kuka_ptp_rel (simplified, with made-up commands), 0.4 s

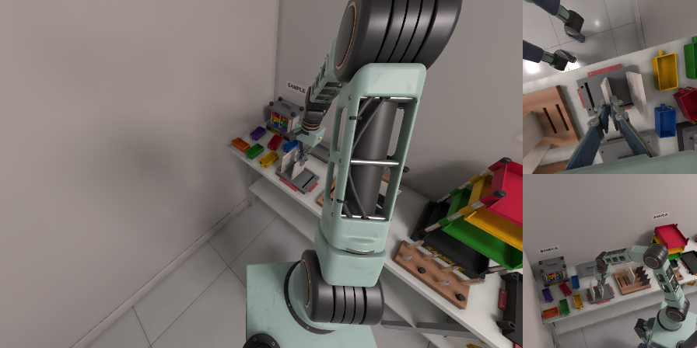R joints 6 29 -4 104 3 47 36, 506 -71 93, 0 1 -100, 73 68 0, 6. Torso joints 338. Base. Camera -3 130 647, 63 -3 -78, -6 -100 0

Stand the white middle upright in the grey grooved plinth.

PTP_REL {A1 0.12, A2 0.20, A3 -0.01, A4 -0.16, A5 0.12, A6 -0.07, A7 -0.19}
GRIP(23.6)
